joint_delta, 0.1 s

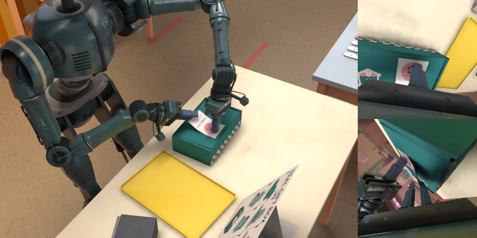R joints 17 6 -54 107 -163 44 -62, 402 164 114, 49 78 -39, -56 -6 -82, 14. L joints 100 41 -124 94 106 -50 52, 491 175 91, 4 -25 -97, 13 -96 26, 0. Torso joints 381. Base. Camera 1135 -759 1179, -48 56 -68, 77 63 -3

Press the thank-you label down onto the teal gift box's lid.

R497507502514501506502500 L495499498497500503499500 B500500500
